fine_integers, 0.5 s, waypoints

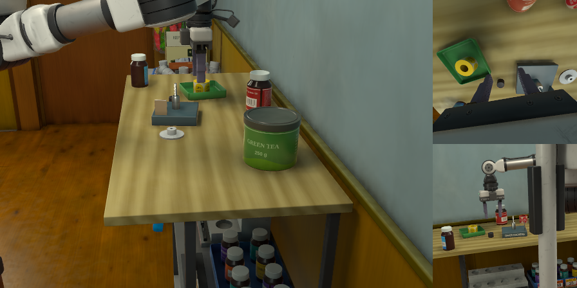R 678 130 86, 0 1 -100, -12 -99 -1, 55. Base. Camera 348 -1009 394, 29 87 -39, 95 -31 1
67818,13045,8560,-31292,1908,-18,5508,0,0,0

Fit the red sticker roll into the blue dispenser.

67725,6169,8592,-29587,10437,-36,5509,-7,1,1
